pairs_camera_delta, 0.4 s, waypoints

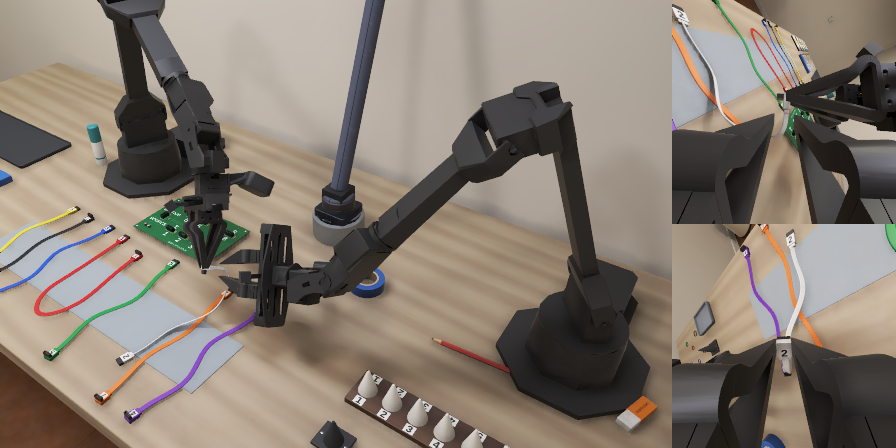R -205 58 924, 3 100 1, -46 1 89, 13. L -168 73 916, -81 -3 59, 7 -100 5, 18. Camera 691, 0 -81 -59

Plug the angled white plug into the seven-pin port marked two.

R: position x=-31 y=-29 z=+25 rotation rx=+3.9 ry=+25.7 rz=+2.7 grip=-10 | L: position x=+48 y=+0 z=-39 rotation rx=-0.6 ry=+0.0 rz=+0.3 grip=-1
